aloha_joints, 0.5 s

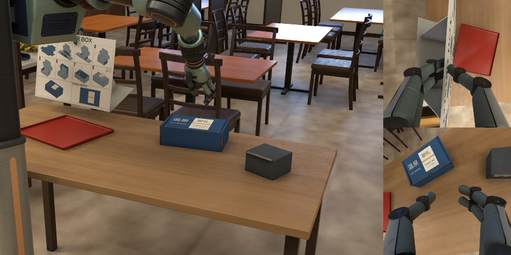R joints -31 90 126 59 -34 134, 447 -337 265, 48 26 -84, 13 -97 -22, 40, tips 0 -29 145, 12 28 146, -12 28 146. L joints 12 64 98 88 -97 30, 459 421 340, 8 -40 -92, -95 -31 5, 0, tips 0 8 145, 12 -7 146, -12 -6 146. Torso joints 866. Base. Camera -726 -1442 715, 68 66 -33, 71 -71 3
[0.211, 1.115, 1.709, 1.540, -1.689, 0.531, 0.00, 0.000, 0.008, 0.145, 0.012, -0.007, 0.146, -0.012, -0.006, 0.146, -0.533, 1.573, 2.196, 1.029, -0.586, 2.343, 0.31, 0.000, -0.029, 0.145, 0.012, 0.028, 0.146, -0.012, 0.028, 0.146, 0.866, 0.000, 0.000, 0.000]

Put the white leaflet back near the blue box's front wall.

[0.029, 1.216, 2.117, 1.567, -1.463, 0.956, 0.00, 0.000, -0.008, 0.137, 0.012, 0.005, 0.141, -0.012, 0.005, 0.141, -0.532, 1.573, 2.195, 1.031, -0.586, 2.341, 0.31, 0.000, -0.029, 0.145, 0.012, 0.028, 0.146, -0.012, 0.029, 0.146, 0.866, 0.000, 0.000, 0.000]
